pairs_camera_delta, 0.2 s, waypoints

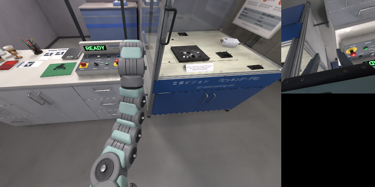R -49 -190 654, -5 1 100, -100 6 -5, 56. Base. Camera 566, 0 -62 -79

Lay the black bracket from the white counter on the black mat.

position x=+0 y=+0 z=+1 | base forward=+39 left=+109 turn_left=-0.1
